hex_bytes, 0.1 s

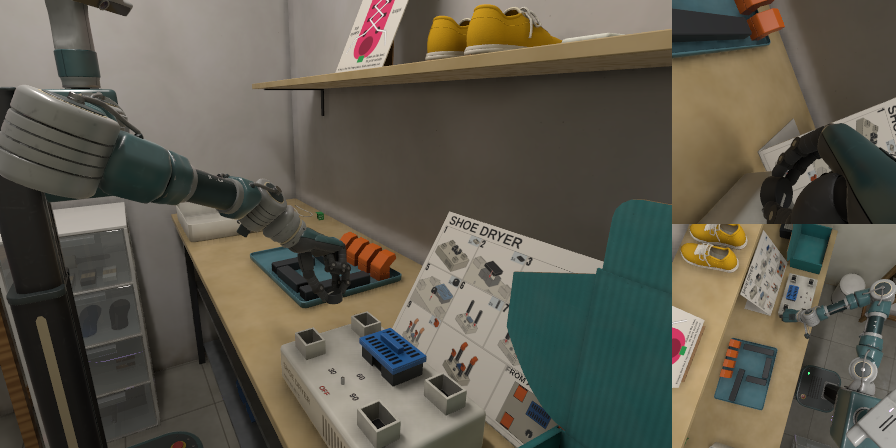R -14 357 713, 30 92 -26, 68 -1 73, 23, tips 16 30 123, 23 66 125, 6 68 124, -10 43 56, -22 42 51. Base. Camera 497, 0 30 96, 100 1 0

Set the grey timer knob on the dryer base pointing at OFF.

73373485282981788DEC0800800800800800800800800800800800800800800800800800800
